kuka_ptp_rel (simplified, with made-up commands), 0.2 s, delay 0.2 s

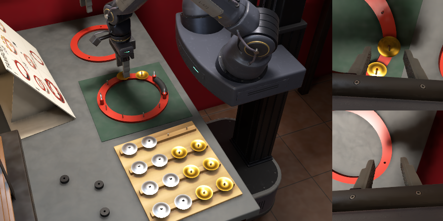R joints 20 27 -7 99 -21 47 -24, 430 -403 911, 0 0 -100, 21 -98 0, 44. L joints -30 56 8 99 -35 43 68, 395 -62 852, 0 0 -100, 5 -100 0, 56. Torso joints 529. Camera 681 1041 1766, -27 -66 -70, -93 37 0

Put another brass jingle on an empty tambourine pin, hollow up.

R: PTP_REL {A1 0.02, A2 -0.01, A3 0.01, A4 -0.06, A5 0.03, A6 0.07, A7 -0.05}
L: PTP_REL {A1 5.01, A2 -5.01, A3 -0.01, A4 6.07, A5 -1.91, A6 -1.87, A7 -2.47}
